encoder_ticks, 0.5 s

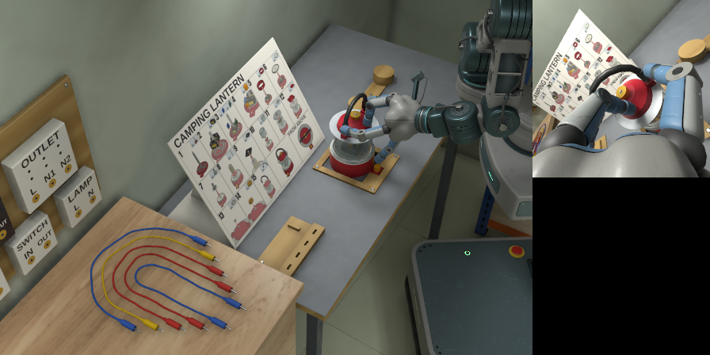R joints 47 -131 31 143 69 29 -84, 467 -39 162, 77 -53 -37, -29 22 -93, 86, tips 0 19 135, 60 0 158, 0 125 137, -59 0 158. Torso joints 573. Base. Camera 673 1286 1370, 1 -68 -73, -100 2 -3
2578,562,2402,3671,2831,2376,1089,86,0,19,135,60,0,158,0,125,137,-59,0,158,573,0,0,2048

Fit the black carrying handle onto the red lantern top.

2576,563,2396,3674,2836,2380,1085,85,0,20,136,45,0,157,0,125,136,-45,0,157,573,0,0,2048
